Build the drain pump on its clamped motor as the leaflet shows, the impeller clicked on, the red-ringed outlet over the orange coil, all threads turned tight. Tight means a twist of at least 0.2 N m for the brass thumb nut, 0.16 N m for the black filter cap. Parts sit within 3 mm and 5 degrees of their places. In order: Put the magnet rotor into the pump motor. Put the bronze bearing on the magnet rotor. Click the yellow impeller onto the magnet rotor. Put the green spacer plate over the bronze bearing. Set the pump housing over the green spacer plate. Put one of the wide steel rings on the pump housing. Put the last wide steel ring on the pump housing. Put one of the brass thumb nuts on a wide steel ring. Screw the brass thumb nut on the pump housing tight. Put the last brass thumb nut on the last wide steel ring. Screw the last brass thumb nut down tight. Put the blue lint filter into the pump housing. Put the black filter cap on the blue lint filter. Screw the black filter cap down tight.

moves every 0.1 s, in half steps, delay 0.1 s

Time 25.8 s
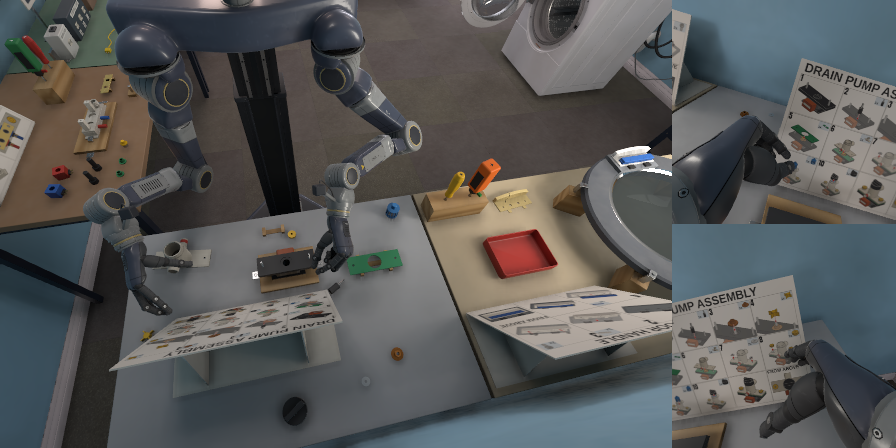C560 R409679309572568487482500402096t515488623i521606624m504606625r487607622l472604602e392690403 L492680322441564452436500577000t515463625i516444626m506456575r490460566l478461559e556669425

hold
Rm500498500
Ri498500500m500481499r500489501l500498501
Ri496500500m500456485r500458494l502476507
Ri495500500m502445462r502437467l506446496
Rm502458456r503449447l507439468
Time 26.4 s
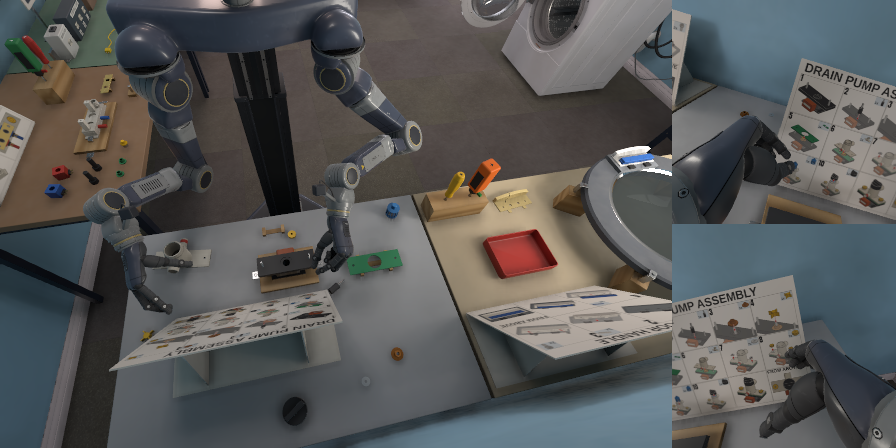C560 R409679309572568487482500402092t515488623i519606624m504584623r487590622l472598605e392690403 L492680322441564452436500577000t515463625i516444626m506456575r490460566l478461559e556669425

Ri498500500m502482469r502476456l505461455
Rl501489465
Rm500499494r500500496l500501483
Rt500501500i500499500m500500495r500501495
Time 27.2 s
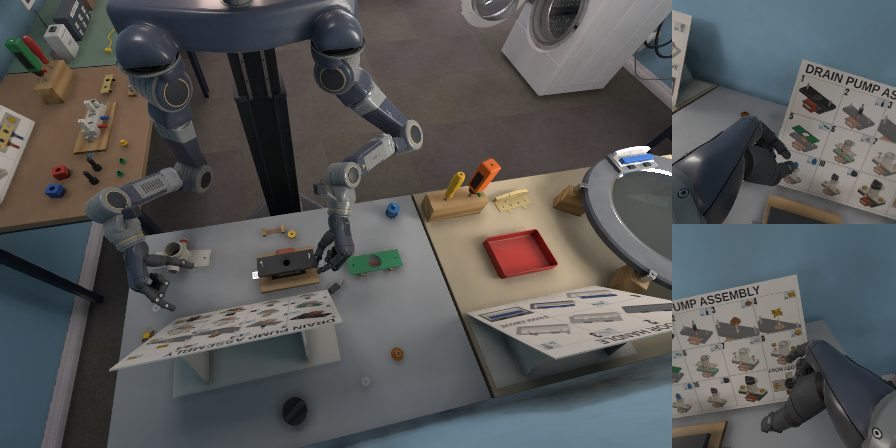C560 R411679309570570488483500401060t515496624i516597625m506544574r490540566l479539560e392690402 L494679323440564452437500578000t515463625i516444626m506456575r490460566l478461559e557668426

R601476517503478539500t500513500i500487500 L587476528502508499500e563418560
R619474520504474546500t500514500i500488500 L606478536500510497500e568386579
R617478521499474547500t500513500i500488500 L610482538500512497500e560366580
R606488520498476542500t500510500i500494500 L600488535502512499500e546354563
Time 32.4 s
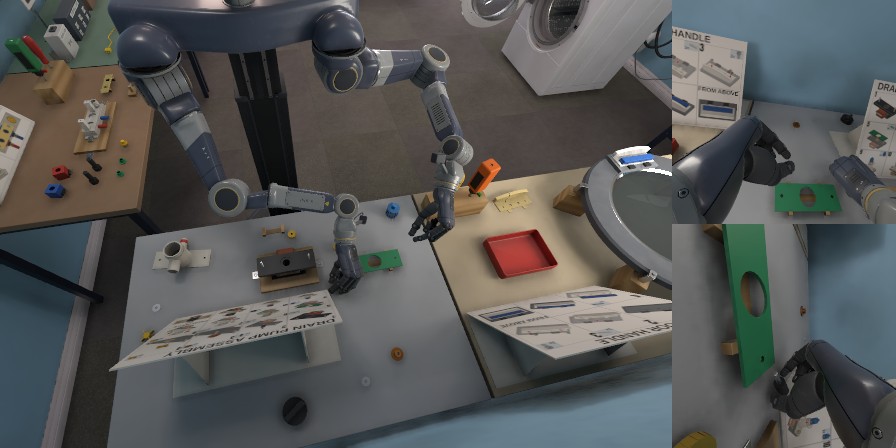C560 R506713322452577458566500425014t515527625i515567626m506543574r490540567l478539560e435663364 L556674343435568467455500589000t515463625i516444626m506456575r490460566l478461559e570633461

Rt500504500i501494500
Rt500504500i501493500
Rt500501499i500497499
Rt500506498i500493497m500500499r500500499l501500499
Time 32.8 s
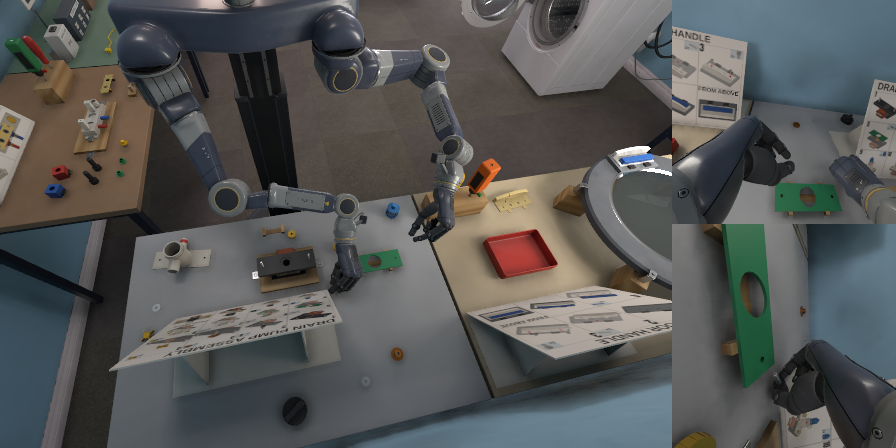C560 R506713322452577457566500425007t515531625i516561627m506543574r490540567l478539560e435663364 L556674343435568467455500589000t515463625i516444626m506456575r490460566l478461559e570633461

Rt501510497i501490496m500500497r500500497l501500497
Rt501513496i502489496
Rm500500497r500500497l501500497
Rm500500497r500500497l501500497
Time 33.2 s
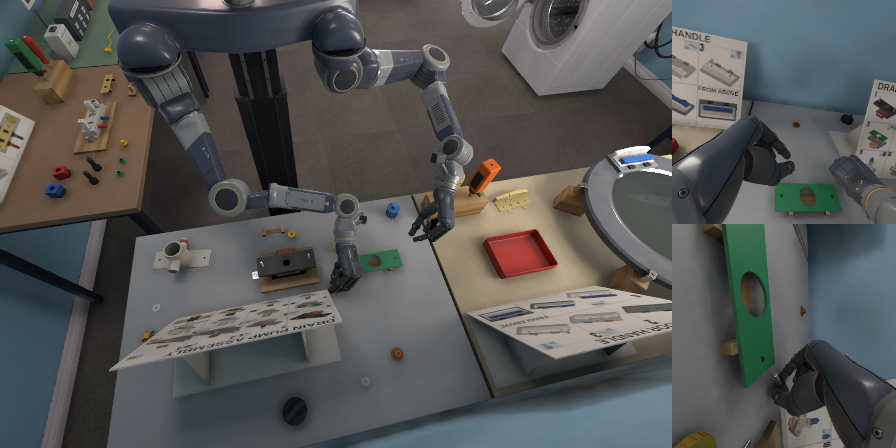C560 R506713322452577458566500425006t515531624i516560625m506544572r490540564l479539557e435663364 L556674343435568467455500589000t515463625i516444626m506456575r490460566l478461559e570633461

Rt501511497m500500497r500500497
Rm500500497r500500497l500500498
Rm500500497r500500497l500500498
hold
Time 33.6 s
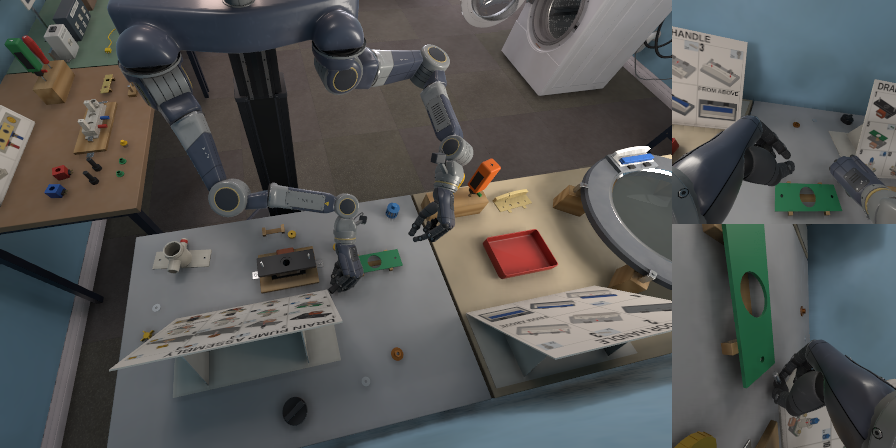C560 R506713322452577458566500425006t515532624i516560625m506544568r490539560l479539554e435663364 L556674343435568467455500589000t515463625i516444626m506456575r490460566l478461559e570633461

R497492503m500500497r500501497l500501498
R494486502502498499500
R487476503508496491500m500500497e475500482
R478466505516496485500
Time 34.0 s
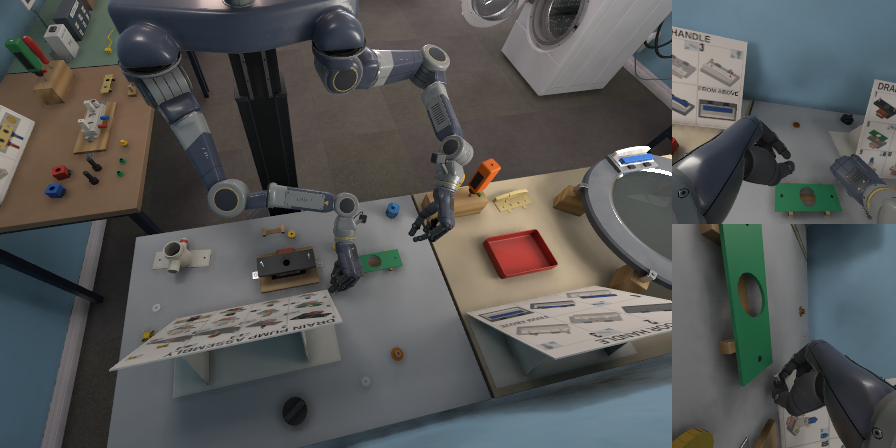C560 R506712322452577458566500425006t515532624i516560625m507544565r490540558l479540552e434663363 L556674343435568467455500589000t515463625i516444626m506456575r490460566l478461559e570633461

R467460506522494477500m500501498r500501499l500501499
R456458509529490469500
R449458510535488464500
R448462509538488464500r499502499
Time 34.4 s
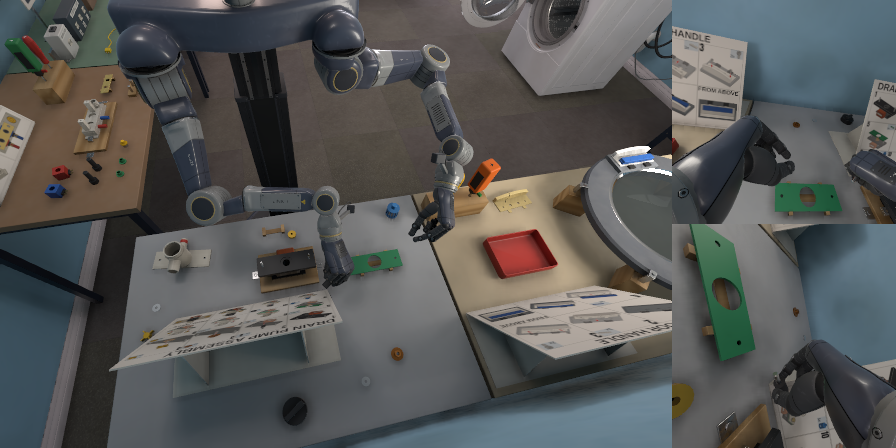C560 R499704325472592472571500430006t515532624i516560625m507545563r490541557l478541551e413670360 L556674343434568467455500589000t515463625i516444626m506456575r490460566l478461559e570633461

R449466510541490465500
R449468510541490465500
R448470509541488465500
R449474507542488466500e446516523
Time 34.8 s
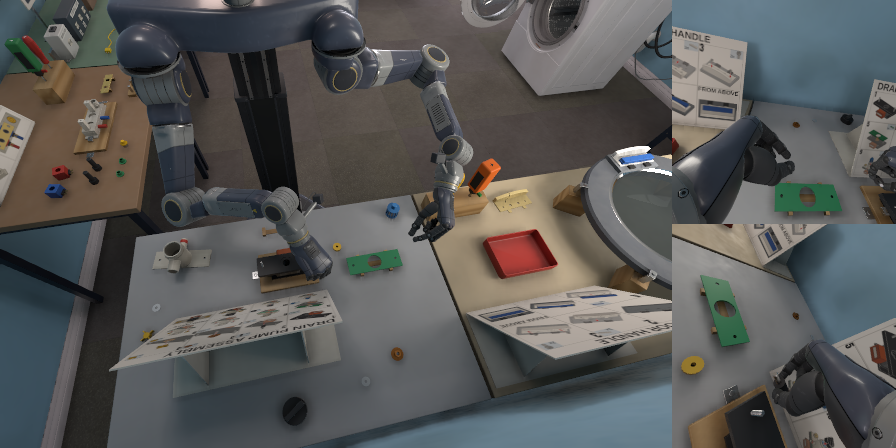C560 R489697328500600500577500436006t515532624i516560625m507545563r490543556l478541551e398676366 L556674343435568467455500589000t515463625i516444626m506456575r490460566l478461559e570633461

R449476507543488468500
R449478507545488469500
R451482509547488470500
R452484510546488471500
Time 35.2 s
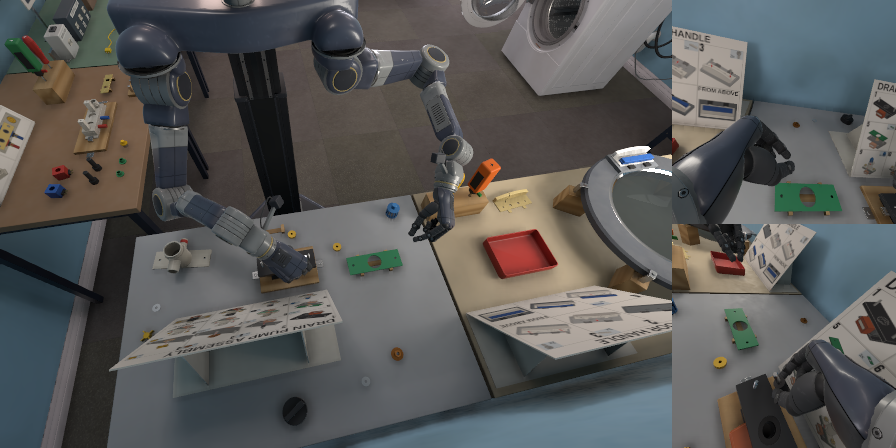C560 R479691330523592532582499443006t515532624i516560625m507545563r490543556l478541551e390679371 L556674343435568467455500589000t515463625i516444626m506456575r490460566l478461559e570633461

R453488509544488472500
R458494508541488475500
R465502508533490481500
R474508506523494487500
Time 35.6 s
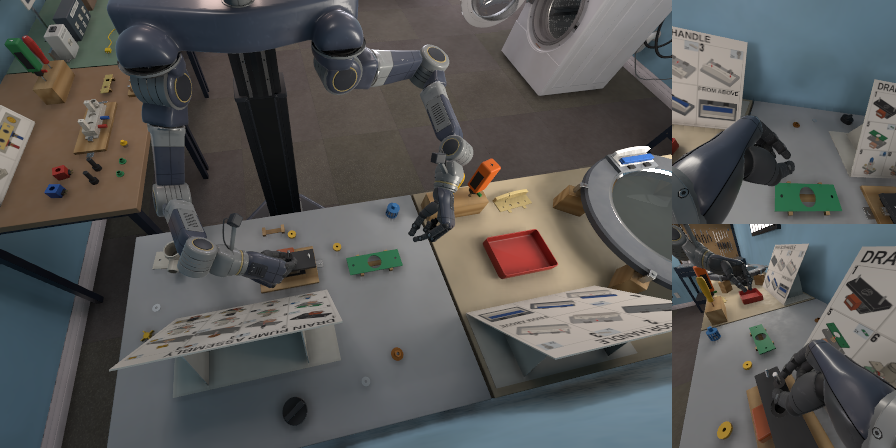C560 R471688333535574558586499449006t515532624i516560625m507545563r490543556l478541551e388680373 L556674343435568467455500589000t515463625i516444626m506456575r490460566l478461559e570633461

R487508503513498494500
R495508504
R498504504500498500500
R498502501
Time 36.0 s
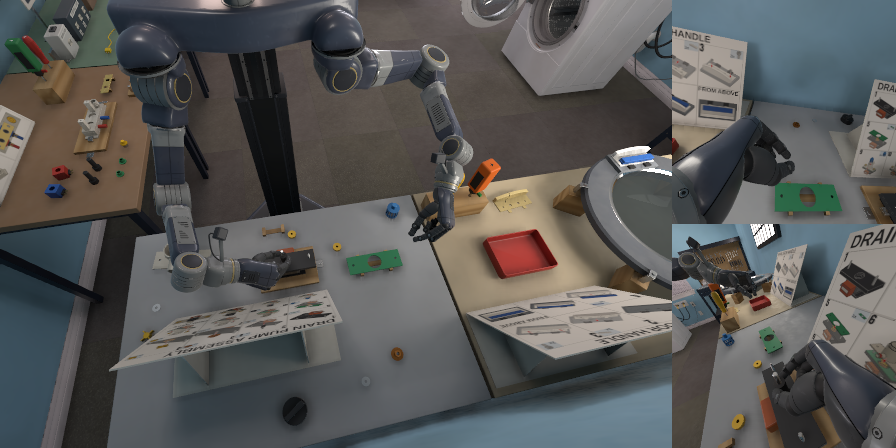C560 R468690334537564567587500451006t515532624i516560625m507545563r490543556l478541551e388681374 L556674343435568467455500589000t515463625i516444626m506456575r490460566l478461559e570633461

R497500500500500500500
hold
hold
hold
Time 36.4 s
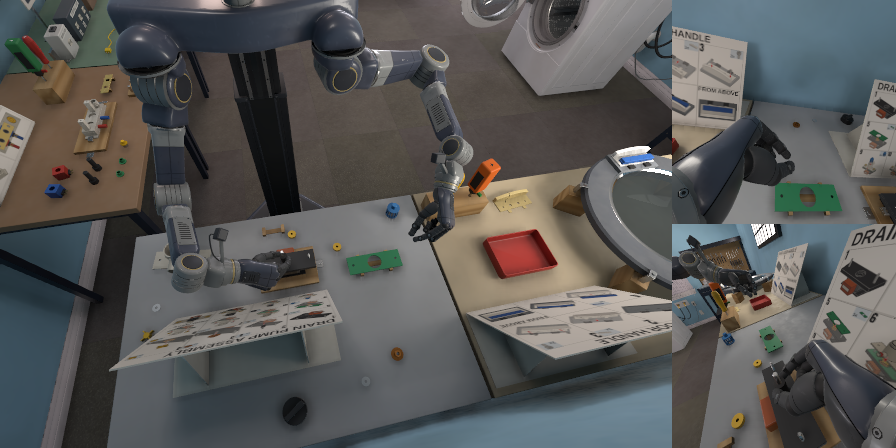C560 R468690334537564567588500452006t515532624i516560625m507545563r490543556l478541551e388681374 L556674343435568467455500589000t515463625i516444626m506456575r490460566l478461559e570633461

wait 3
Rt502511497
hold
R500502503
R501510504502500499500
R501516504
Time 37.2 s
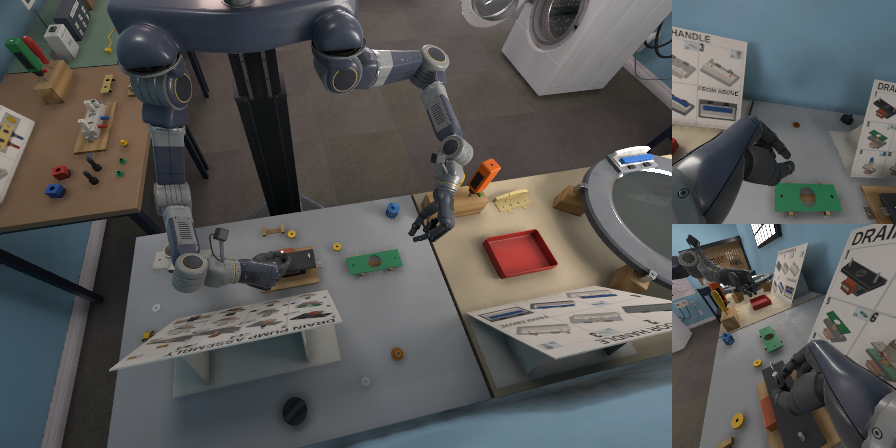C560 R468691334537564567588500452006t515532624i516560625m507545563r490543556l478541551e388681374 L556674343435568467455500589000t515463625i516444626m506456575r490460566l478461559e570633461

R501520504
R501522504
R500518503
R498512501
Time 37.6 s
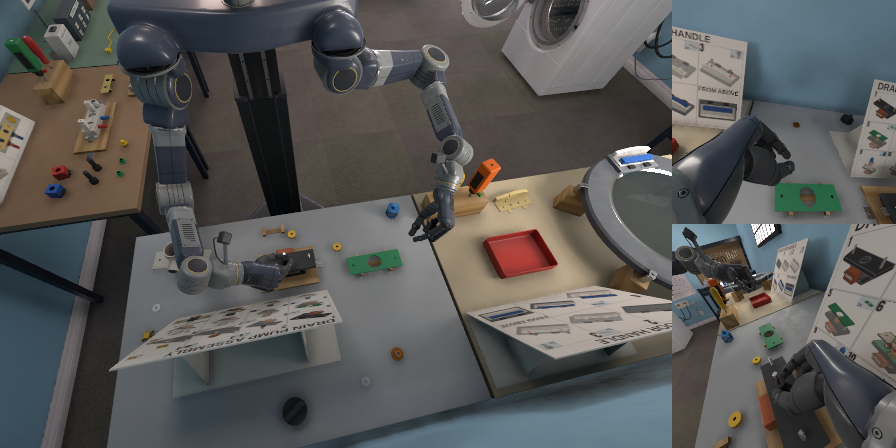C560 R469696334537564568588500452006t515532624i516560625m507545563r490543556l478541551e389682376 L556674343435568467455500589000t515463625i516444626m506456575r490460566l478461559e570633461

R498508501
hold
R497504503
hold
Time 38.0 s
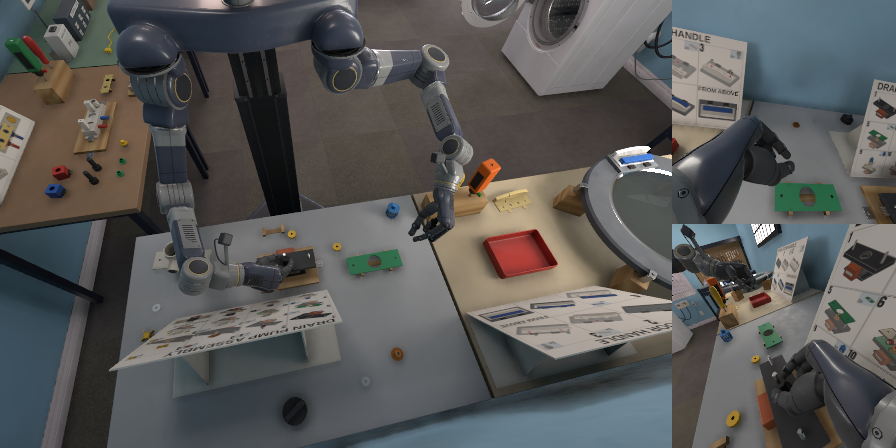C560 R469697334537564568588500452006t516531624i516560625m507545563r490543556l478541551e389682376 L556674343435568467455500589000t515463625i516444626m506456575r490460566l478461559e570633461

hold
R498500501
R498496501
R498492501
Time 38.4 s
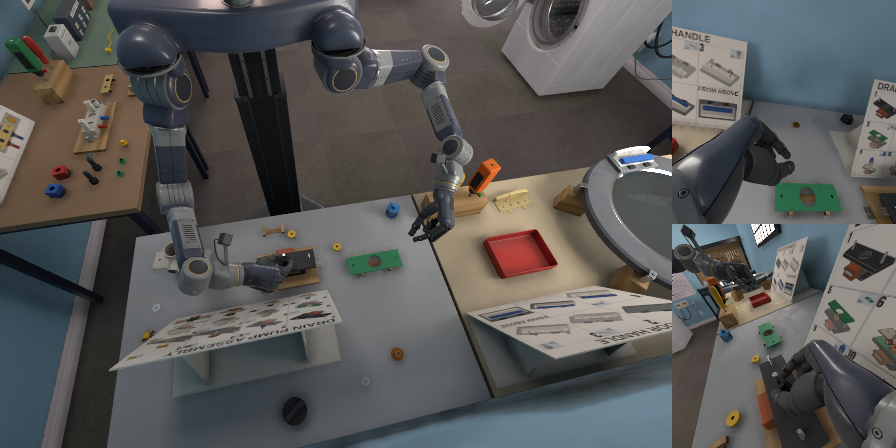C560 R469697334537564568588500452006t516531624i516560625m507545563r490543556l478541551e389682376 L556674343435568467455500589000t515463625i516444626m506456575r490460566l478461559e570633461

R497486503
R497482503
R497482503
R498486501
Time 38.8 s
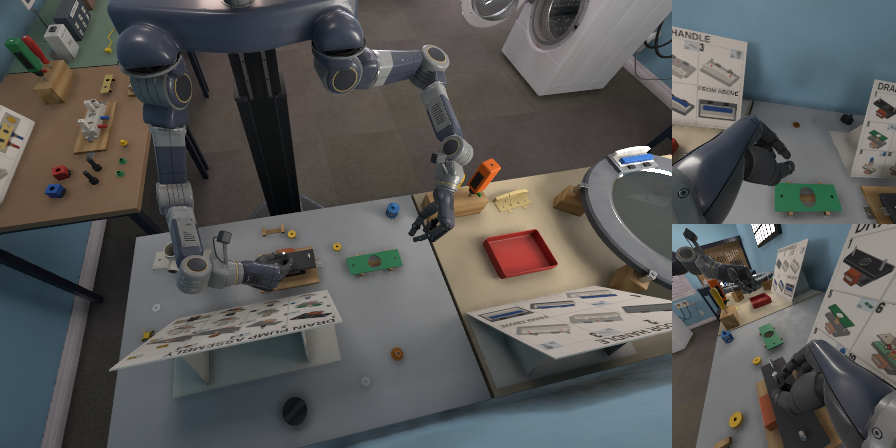C560 R469694334537564568588500452006t516532624i516560625m507545563r490543556l478541551e389682376 L556674343435568467455500589000t515463625i516444626m506456575r490460566l478461559e570633461

R498492501502500499500
R498496501
hold
hold
hold
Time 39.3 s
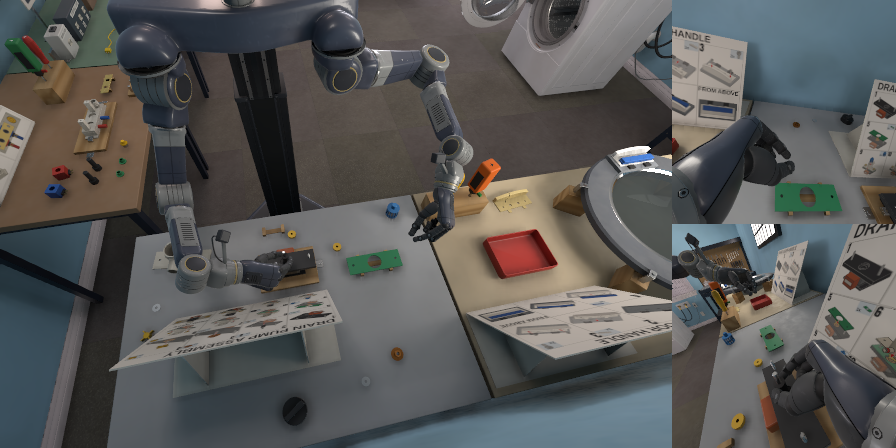C560 R469693334537563568588500452006t516532624i516560625m507545563r490543556l478541551e389681375 L556674343435568467455500589000t515463625i516444626m506456575r490460566l478461559e570633461

hold
R497502500
R497508500
R498512501
R497514503
R497512503
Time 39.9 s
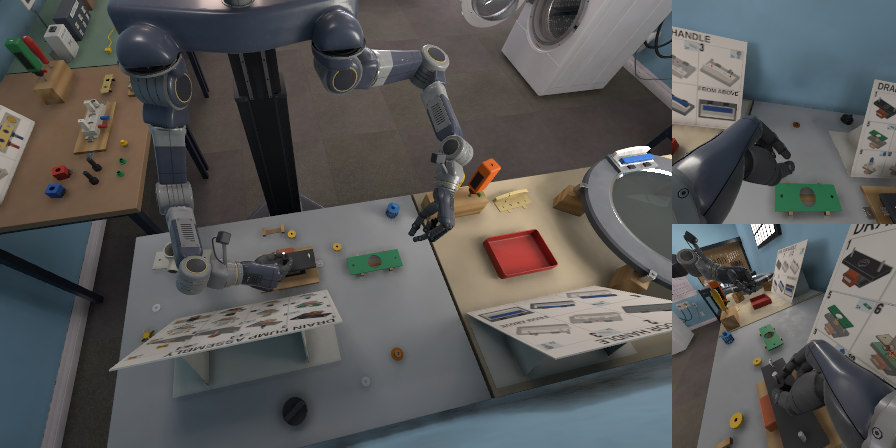C560 R469694334537563568588500452006t516532624i516560625m507545563r490543556l478541551e389681376 L556674343435568467455500589000t515463625i516444626m506456575r490460566l478461559e570633461

R497510500
R498508501
hold
hold
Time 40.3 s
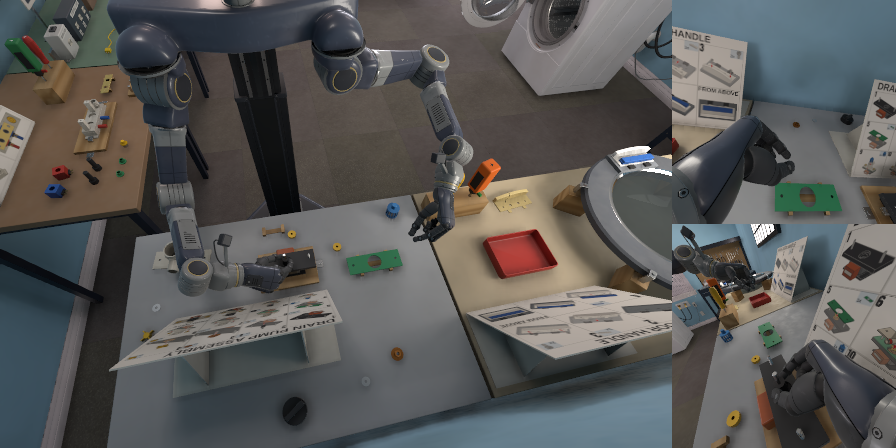C560 R469697334537563568588500452006t516531624i516560625m507545563r490543556l478541551e389682376 L556674343435568467455500589000t515463625i516444626m506456575r490460566l478461559e570633461

R498500501
hold
hold
R497504503
R497508503
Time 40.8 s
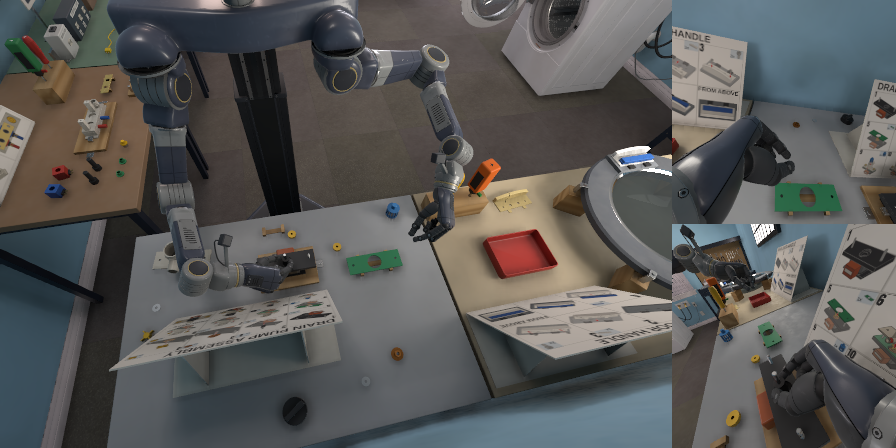C560 R469697334537563568588500452006t516531624i516560625m507545563r490543556l478541551e389682377 L556674343435568467455500589000t515463625i516444626m506456575r490460566l478461559e570633461

R498508501
R498508501t501509498i501492498
R498504501500500500500t500503499i500497499
Rt500499500i500501500
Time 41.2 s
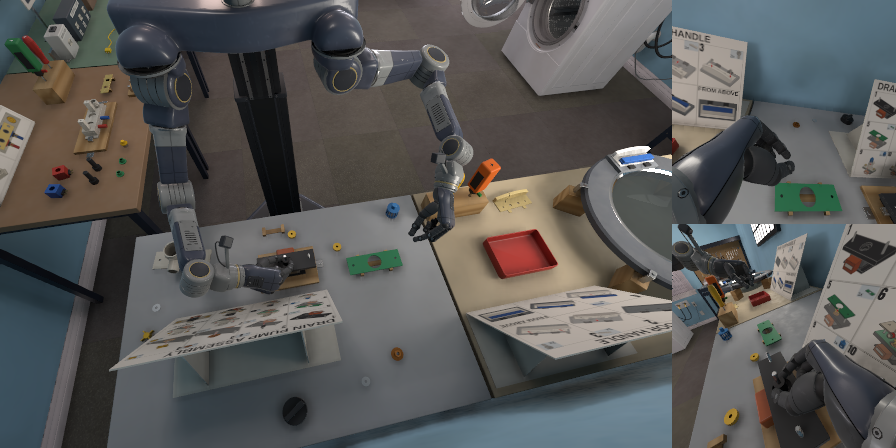C560 R469699334537563568588500452007t516531624i516561625m507545563r490543556l478541551e389682377 L556674343435568467455500589000t515463625i516444626m506456575r490460566l478461559e570633461

Rt500498500i500502500
Rt500497500i500503500
Rt500497500i500503500
Ri500504500m500500502r500498502l500499502
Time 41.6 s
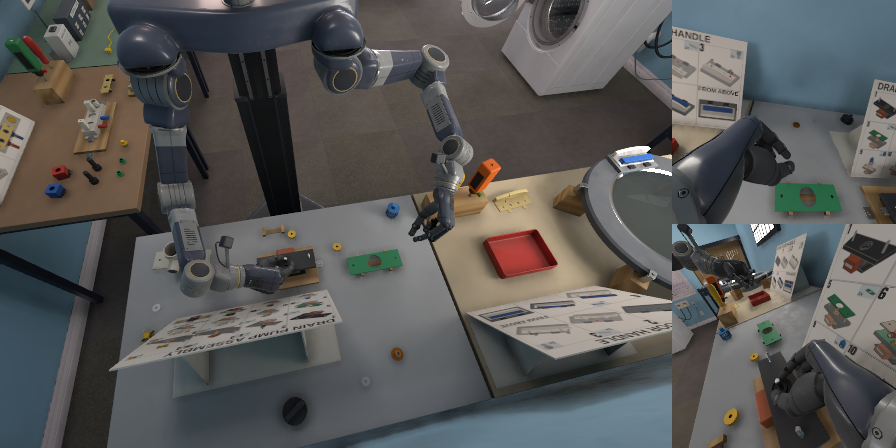C560 R469699334537563568588500452011t516529624i516563625m507545563r490543556l478541551e389682377 L556674343435568467455500589000t515463625i516444626m506456575r490460566l478461559e570633461

Rm500499507r500498506l501498505
Ri499502500m500498508r500500505l500499504
Rm500498505r500500503
Rt499499500m500499504r500500502l500500502
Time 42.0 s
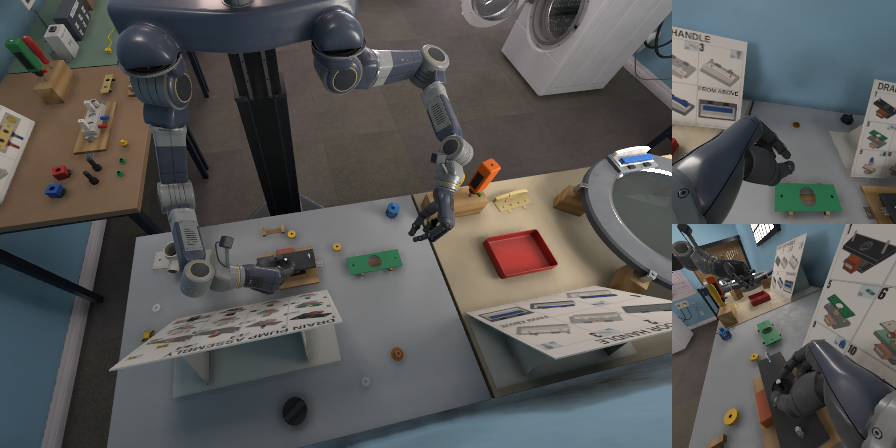C560 R469699334537563568588500452013t516527624i515567625m507543570r490541561l478540555e389682377 L556674343435568467455500589000t515463625i516444626m506456575r490460566l478461559e570633461

Rr500500502
Rr500500502
Rm500501501r500500502l501500502 L497498500502500499500t500503500i500497500
R496494498m500501501r500500502 L496500495503498495500t500511500i499488500
R493488495 L494502487505494491500t500512500i499488500
R487480493500504500500r500499501l500500501 L492506473509488482500e528414455
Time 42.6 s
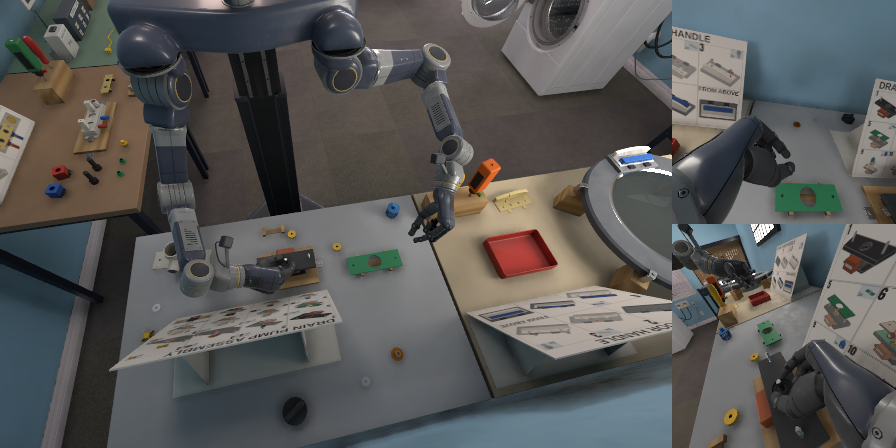C560 R469698334537563568588500452014t515526624i515567625m507543573r490541564l479540558e389682376 L556675342437570467454499589006t515469625i516438626m506456575r490460566l478461559e572629459

R478472489500508500500m499500501r500499501e486496498 L488510463514484476500
R474472487500512500500 L491510463514484476500e520342397
R472478487500514500500r500500501 L489504468511486481500e501374399
R470482491500516500500 L489502473510490487500e495434424
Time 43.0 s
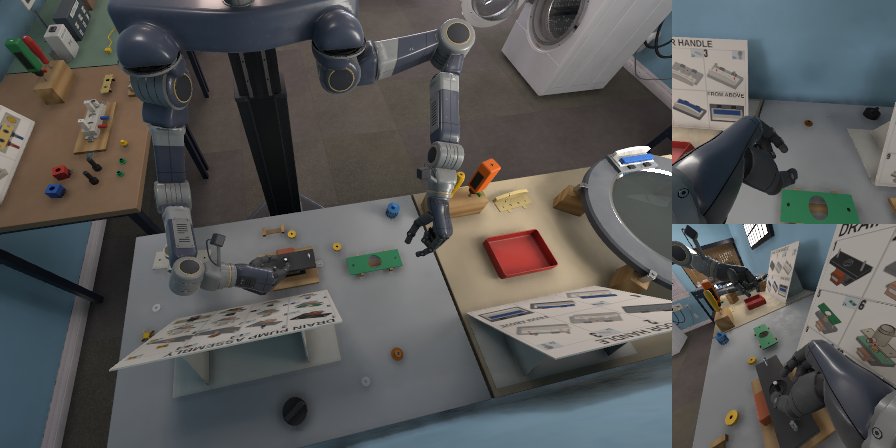C560 R464693331542563565584500446014t515526624i515567625m506543574r490540565l478539559e386682377 L555678335453582469445500583016t515475625i515432626m506456575r490460566l478461559e576600440

R471484493500516500500 L492506473508488488500e500488446
R471482493498514501500 L496506473508486488500e506524459
R457478485498524501500 L493512457510482487500e510550448
R430472477498540501500 L490526431512472486500e505566411
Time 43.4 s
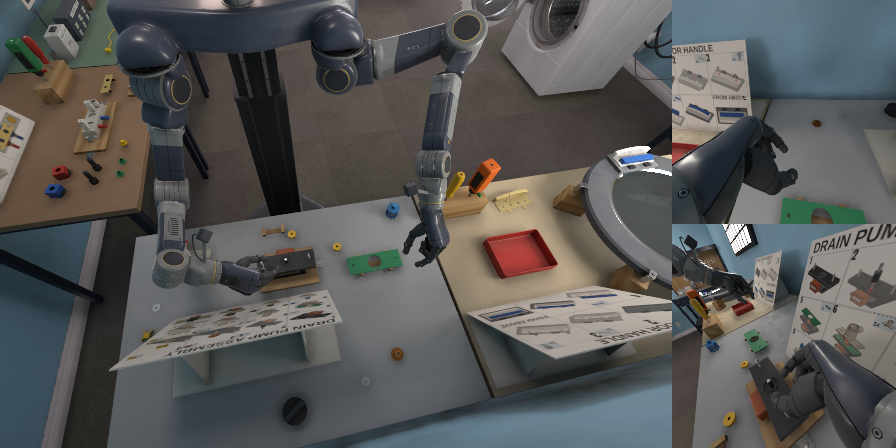C560 R458689328549564559577501436014t515526624i515567625m506543574r490540566l478539559e384684383 L554679328463588471437499578016t515475625i515432626m506456575r490460566l478461559e577602430

R411470472498552501500 L485538412507462489500e495572389
R405472471497554503500 L483546406500458497500e483576386
R406476473498554504500 L486550409491460505500e475582405
R409478473500554503500 L488550418479464512500e472594433
